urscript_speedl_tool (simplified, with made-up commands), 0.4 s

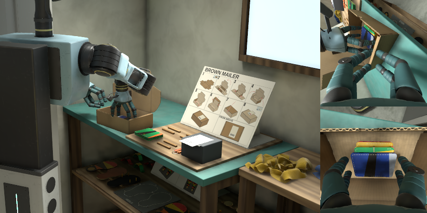R -163 669 2078, 6 100 2, -72 3 69, 108, tips 19 -63 131, 19 62 131, -19 62 132, -19 -63 131. L -279 622 2153, 76 58 -29, -54 81 21, 9, tips 19 13 131, 19 -13 131, -19 -13 131, -19 13 131. Base. Camera 1561, 0 28 96, 100 -2 0

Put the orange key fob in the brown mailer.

right: speedl(in_tool([0.012, -0.053, -0.129, -0.01, 0.00, -0.21]), a=5)
right: rq_move(6)
right: set_thumb([0.000, 0.003, 0.000])
right: set_index([0.000, 0.000, 0.000])
right: set_middle([0.000, -0.001, -0.003])
right: set_ring([0.000, 0.000, 0.000])
left: speedl(in_tool([0.000, 0.001, -0.001, 0.00, 0.00, 0.00]), a=5)
left: rq_move(232)
left: set_thumb([0.000, 0.000, 0.000])
left: set_index([0.000, 0.000, 0.000])
left: set_middle([0.000, 0.000, 0.000])
left: set_ring([0.000, 0.000, 0.000])
set_base([0.000, 0.000, 0.000])
